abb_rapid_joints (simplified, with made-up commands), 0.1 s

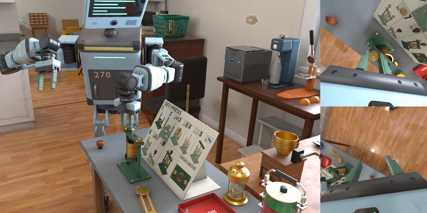R joints 105 53 -58 123 -109 102 93, 497 -248 344, 50 -1 -87, -44 -86 -25, 70. L joints 110 19 -85 68 -95 93 -166, 602 123 199, -1 0 -100, 57 82 0, 27. Torso joints 437. Base. Camera 1843 210 765, -93 4 -35, 4 100 2
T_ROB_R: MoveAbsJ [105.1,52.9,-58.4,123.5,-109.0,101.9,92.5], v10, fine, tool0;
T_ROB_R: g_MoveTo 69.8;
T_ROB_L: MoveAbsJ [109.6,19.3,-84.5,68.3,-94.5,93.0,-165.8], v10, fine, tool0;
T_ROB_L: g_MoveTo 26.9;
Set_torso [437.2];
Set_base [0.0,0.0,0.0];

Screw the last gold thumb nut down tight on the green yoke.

T_ROB_L: MoveAbsJ [109.6,19.1,-84.4,68.0,-94.6,93.1,-160.9], v20, fine, tool0;
T_ROB_L: g_MoveTo 37.9;
